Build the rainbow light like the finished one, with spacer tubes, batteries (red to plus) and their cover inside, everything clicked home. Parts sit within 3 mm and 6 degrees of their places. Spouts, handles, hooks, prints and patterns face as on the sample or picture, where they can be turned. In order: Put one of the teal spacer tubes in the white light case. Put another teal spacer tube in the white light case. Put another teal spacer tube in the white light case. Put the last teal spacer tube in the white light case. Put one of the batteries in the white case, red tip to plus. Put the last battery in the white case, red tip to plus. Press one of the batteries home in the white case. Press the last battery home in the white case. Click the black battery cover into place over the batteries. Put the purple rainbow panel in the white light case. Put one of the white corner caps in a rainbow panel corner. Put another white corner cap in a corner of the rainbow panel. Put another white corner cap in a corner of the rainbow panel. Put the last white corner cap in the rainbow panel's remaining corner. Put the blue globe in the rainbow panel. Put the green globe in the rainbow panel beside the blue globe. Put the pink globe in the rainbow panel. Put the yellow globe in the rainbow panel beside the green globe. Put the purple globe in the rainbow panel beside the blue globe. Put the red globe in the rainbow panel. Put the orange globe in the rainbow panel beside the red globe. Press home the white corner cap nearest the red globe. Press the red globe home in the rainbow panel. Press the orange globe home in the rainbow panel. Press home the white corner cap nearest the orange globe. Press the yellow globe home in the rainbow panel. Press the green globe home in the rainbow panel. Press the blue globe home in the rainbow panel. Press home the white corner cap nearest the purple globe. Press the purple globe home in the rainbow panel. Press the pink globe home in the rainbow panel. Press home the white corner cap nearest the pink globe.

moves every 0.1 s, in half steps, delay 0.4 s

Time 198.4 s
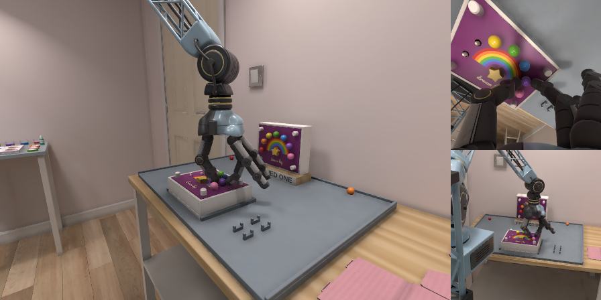C512 R498548384501600500596498472022t500476676i530612667m500522678r470613667e420394402

R495478503i500502498r500504497
R489468512
R478468534500502500500
R470476561
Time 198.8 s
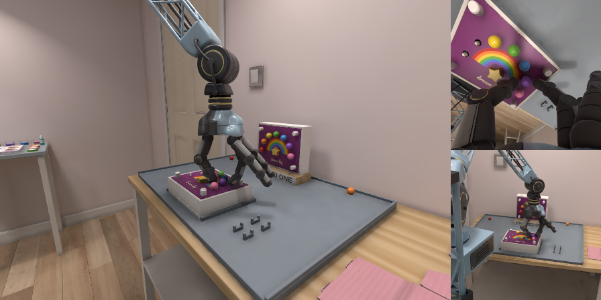C512 R498547384501600500596498472028t500473676i530622659m500524678r470622659e420394402

R469488587502504498500e452496543
R472496609502508498500
R476502620504510499500
R479506626504512499500
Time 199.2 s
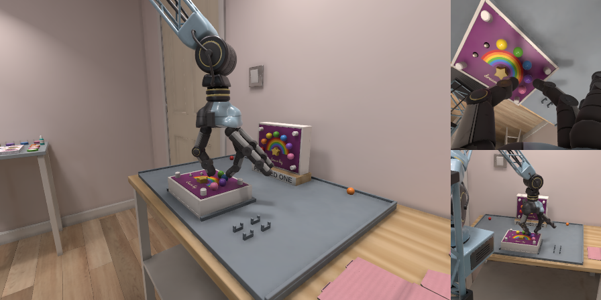C512 R495541389502600500596498471028t500473675i530624657m500524678r470625657e414389405

R485510626507512497500e461528547
R489512627507512497500e463536549
R495514626507514497500
R499516627507514497500
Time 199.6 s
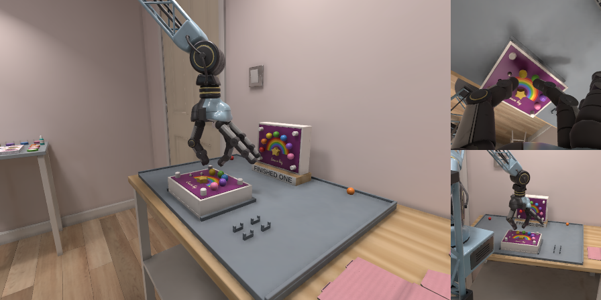C512 R490541411503600502594498466028t500473675i530624657m500524678r470625657e404392415

R505518626507514497500
R510520625507514495500e483554539
R516520624507516495500e488562538
R521520621509516496500e492568535
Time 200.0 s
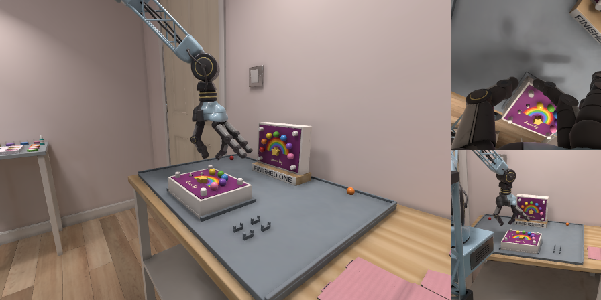C512 R488543433504600504591498458028t500473675i530624657m500524678r470625657e399398422

R530520619509514496500
R538520617507514495500
R545518606507512495500
R546518588507510495500
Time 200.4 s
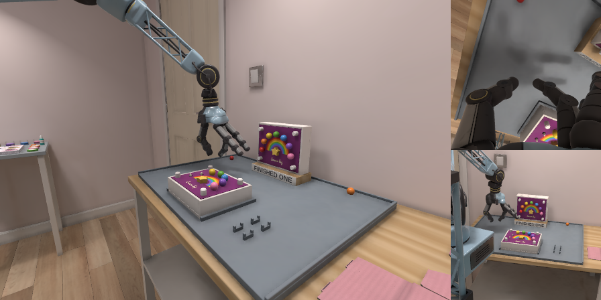C512 R490547462507599508585498447028t500473675i530624657m500524678r470625657e395413433

R547512565505508495500
R543508546
R535504528502502498500
R524502511
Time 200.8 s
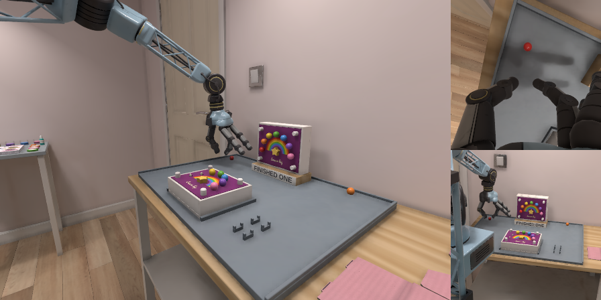C512 R496550483510599510580498440028t500473675i530624657m500524678r470625657e397426436

R513498505
R506500501502500498500
hold
hold
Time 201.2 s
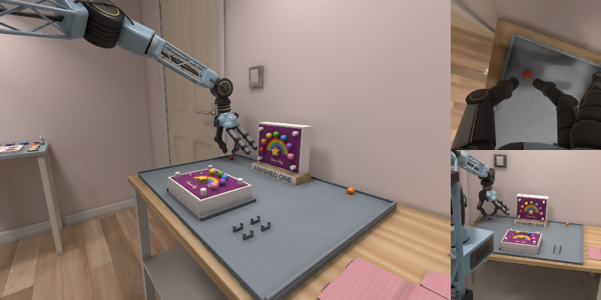C512 R505553494512599511578498437028t500473675i530624657m500524678r470625657e404439435

hold
hold
R500506500
R498514500
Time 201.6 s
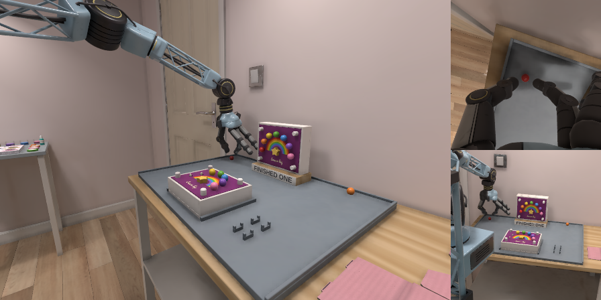C512 R506553494512598512578498437028t500473675i530624657m500524678r470625657e405439434

R498524500
R500528500
R500526498
R500520498e498514502
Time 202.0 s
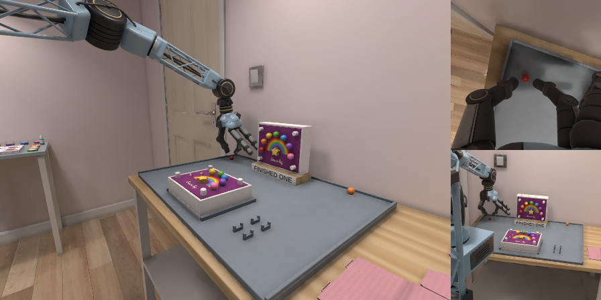C512 R506553494512598512578498437028t500473675i530624657m500524678r470625657e405439435

Re497514505
R500506500
hold
Rt500500501
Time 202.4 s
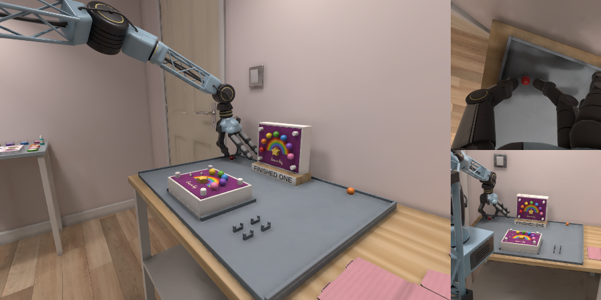C512 R506559494512598512578498437028t500473675i530624657m500524678r470625657e406443435

hold
hold
Rt500502500m500497500
Rt500505500m500495500
hold
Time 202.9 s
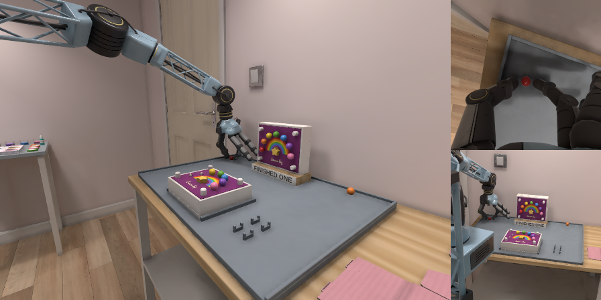C512 R506559494512598512578498437027t500474676i530624657m500524678r470625657e405444435

Rt500505500m500495500
Rt500505500m500495500
Rt500505500m500495500
Rt500502500m500495500
Rt500502499i500499501m500496498r500499501
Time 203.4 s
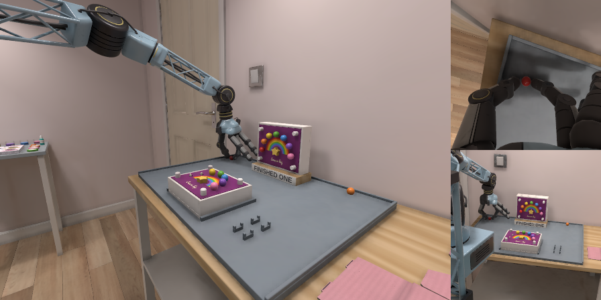C512 R506559495512598513578498437019t500477676i530624657m500519678r470625657e405444435

R500498498t500503499i500494505m500496498r500496503
R500490498t500505499i500493506m500495498r500495505
R497478493500498500500i500492506r500495504
R490468479500492500500i500493505r500493505
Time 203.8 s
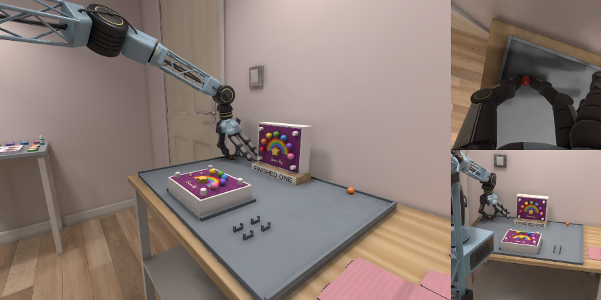C512 R506559495512598513578498437014t500479676i530624657m500517679r470624657e405444435

R478466460500484500500i500494504m500494498r500494505
R462468439500476500500i500496503r500494504
R450472418498466500500
R444474400498458500500
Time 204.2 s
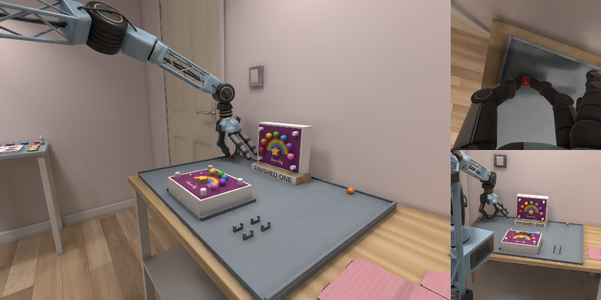C512 R505556493512598513579498439013t500480676i530615664m500517678r470618663e404440435

R444476390498452502500i500499501r500499501
R445478384500448502500e507396448
R445478384498446502500e515404442
R448480382498444502500e522412435
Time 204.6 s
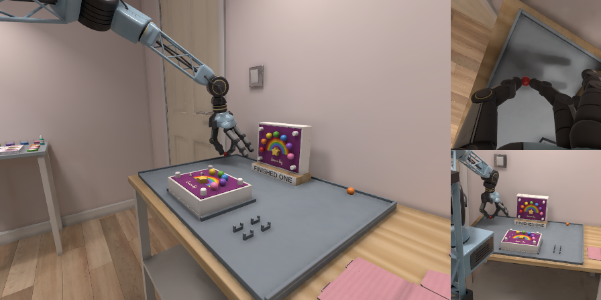C512 R496550478510598515591498458013t500480676i530611667m500517678r470611667e400419432

R452480381498440502500e530420429
R457484378497438503500e535432424
R461484379497436503500e537440422
R467486380497434503500e537450424
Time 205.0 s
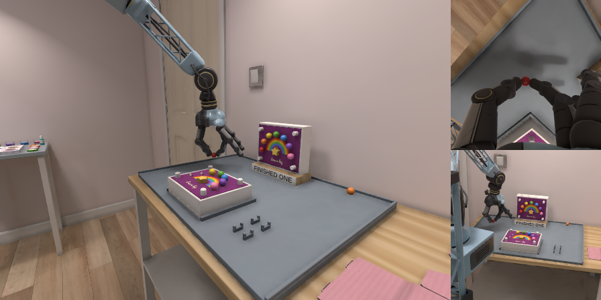C512 R485546454504598518600497494013t500480676i530611668m500517678r470611668e402398420

R474488386500432502500e536460430
R480492393500434502500e534470436
R490494406498438502500
R497498421497446503500
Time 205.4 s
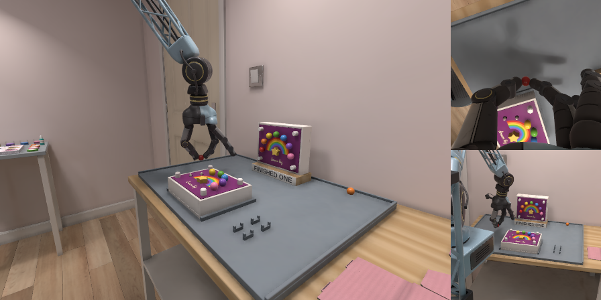C512 R476543430496598517592497539013t500480676i530611668m500517678r470611668e409384404

R503502439498456502500
R503506456500468502500
R504508472500478502500
R503510484500488502500
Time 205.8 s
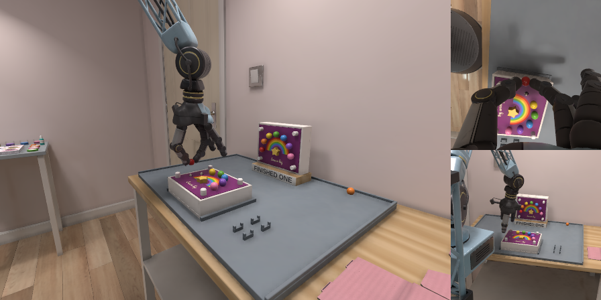C512 R473542411489598513567497574013t500480676i530611668m500517678r470611668e415379392

R503508495498494500500
hold
hold
hold
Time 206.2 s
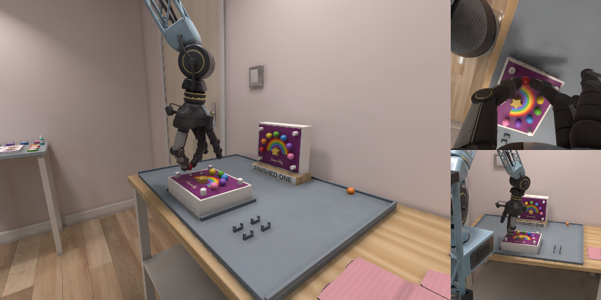C512 R473543404486598511553498585013t500480676i530611668m500517678r470611668e419380388

hold
hold
R502504498
R505510497
R504514499
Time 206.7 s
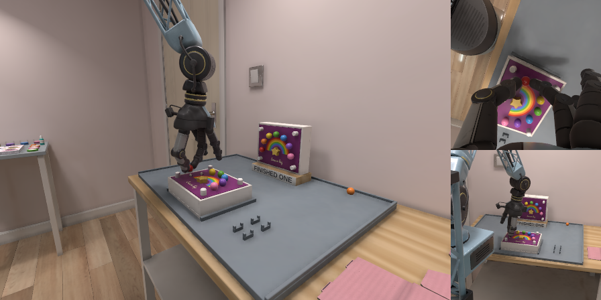C512 R473544404486599510552498585013t500480676i530611668m500517678r470611668e419380388

R502516500
R500512500
R500510498
hold
R500504500
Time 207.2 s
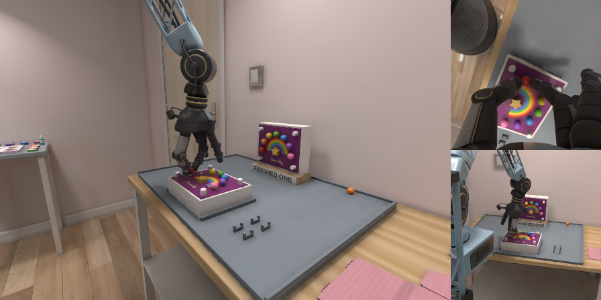C512 R474546404486599510552498585013t500480676i530611668m500517678r470611668e421382389

hold
hold
hold
Rt500502499m500497499
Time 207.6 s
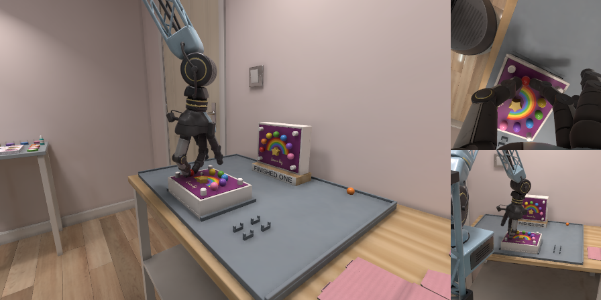C512 R474547404486599510552498585013t500480676i530611668m500517678r470611668e422383389

Rt500499500m500499500
Rm500501500
Rt500499500
Rt500499500m500501500
Rt500498500m500501500
Rt500494500i500501499m500505500r500501499
Rt500493500i500507495m500507500r500507495
Rt500493500i500510492m500505500r500510492
Ri500510492r500510492
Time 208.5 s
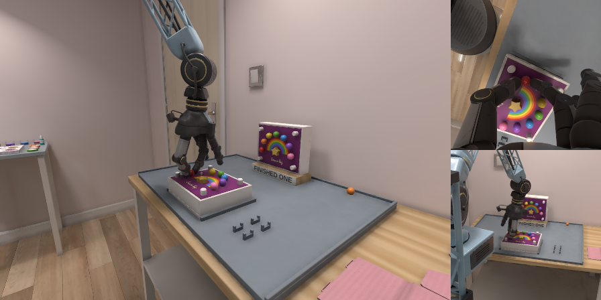C512 R474548404486599510552498585017t500478676i530611668m500519678r470611668e422383389

Ri500507494r500507494
Rt500498500i500505496
R500496500r500503498
R500488500t500499500
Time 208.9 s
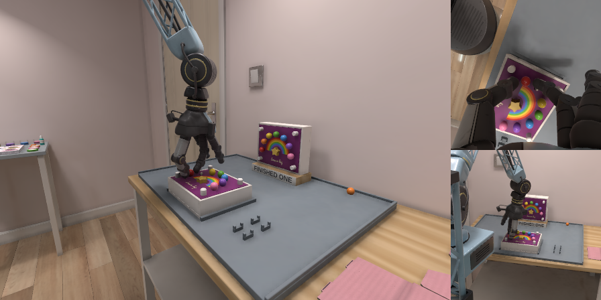C512 R474548404486599510552498585028t500472676i530619661m500524678r470620661e422383389

R502474498502502500500t500501500
R505464495502506500500t500502500e482480496
R517464489502514502500t500503500e487484495
R528476486501528504500
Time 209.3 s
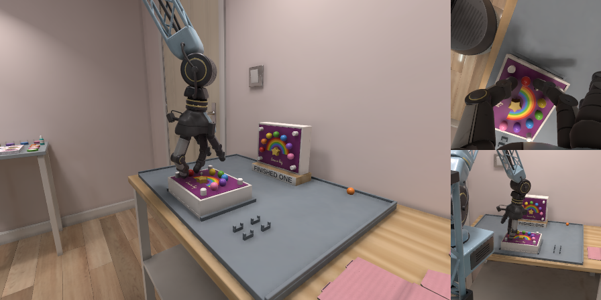C512 R474547404486599510552498585030t500471676i530625657m500524678r470625657e421382389

R548486478503542505500
R563494473505554505500
R575496473505560503500
R581498475507564504500
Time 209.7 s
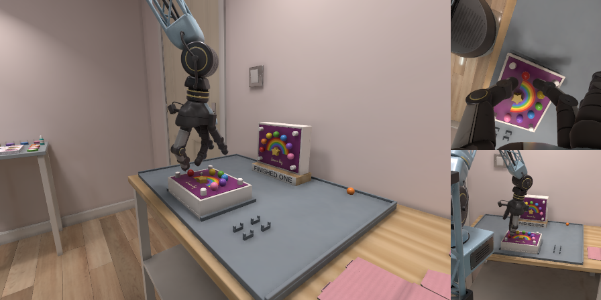C512 R477540402486598513561498579028t500473676i530625657m500524678r470625657e420379387

R587498478509566504500e535526481
R591500477510568502500
R594504482508568500500
R598504484508566500500
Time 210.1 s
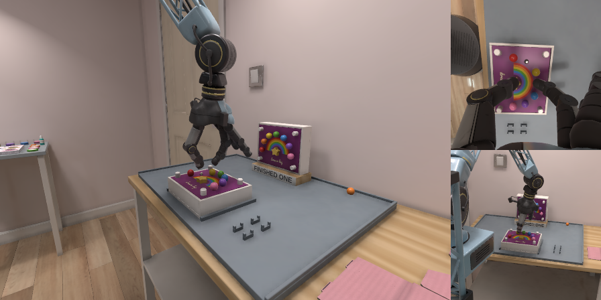C512 R489539398489597520584499554027t500474676i530625657m500524678r470625657e424382384

R603504488509566498500
R606506490509568496500e527538500
R608508495509568496500e523542507
R609508497510568494500e522546513
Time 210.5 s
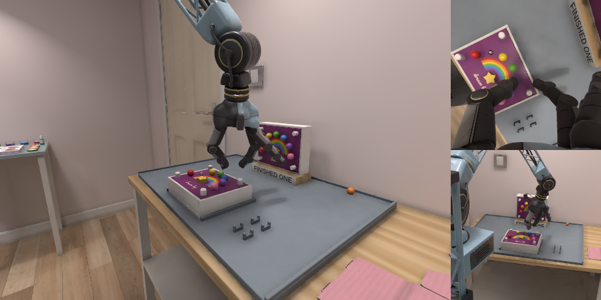C512 R508539394499596528600499509027t500474676i530625657m500525678r470625657e431387381

R615508500508568493500
R616510503506568493500
R617512507506566491500
R617514509504562489500
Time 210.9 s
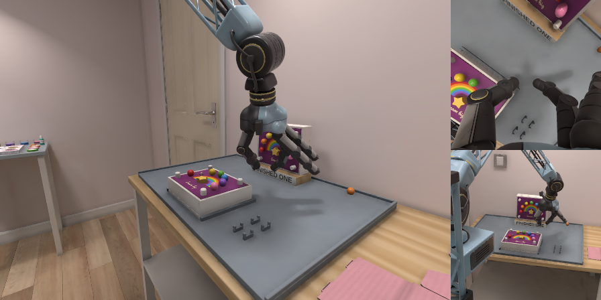C512 R533541392516594531590499457027t500474676i530625657m500525678r470625657e438398381

R612516510504558489500
R605516515504554491500e511598541
R599516513502550490500
R593518514500544492500
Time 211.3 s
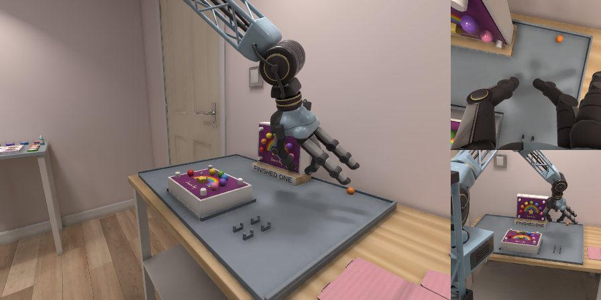C512 R557543392532592523561499421027t500474676i530625657m500525678r470625657e442412387

R588522517500540492500
R572526516502534492500
R555526512502526492500
R533520507499514494500
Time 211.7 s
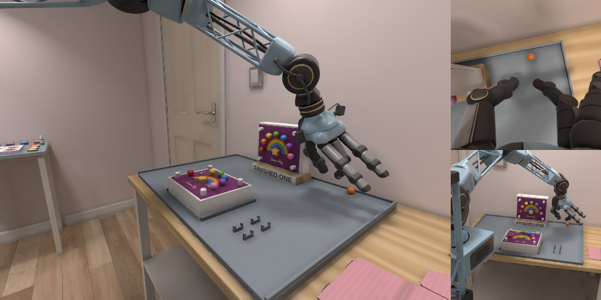C512 R578546395542590512529499404027t500474676i530625657m500525678r470625657e445434393

R517514506499506496500
R506508501
hold
hold
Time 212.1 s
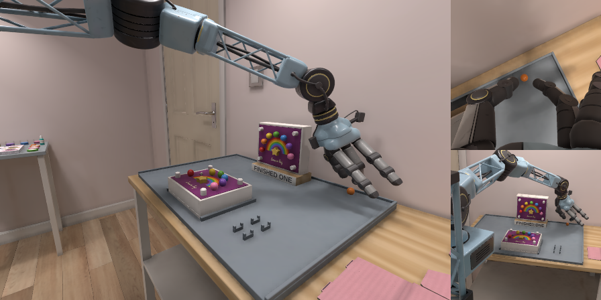C512 R590551397546589504511498401027t500474676i530625657m500525678r470625657e449452391

hold
hold
R500506502
R500514502
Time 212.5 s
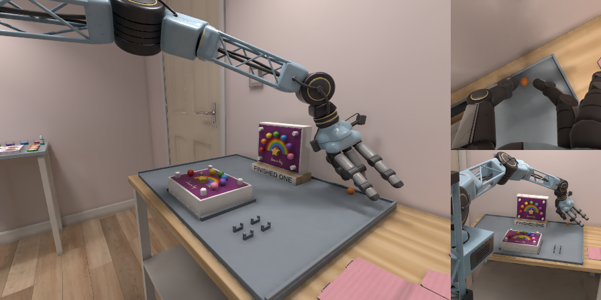C512 R591552397547588503510498401027t500474676i530625657m500525678r470625657e449453391

R500526502
R500530500
R500526500
R500518500
R500510500
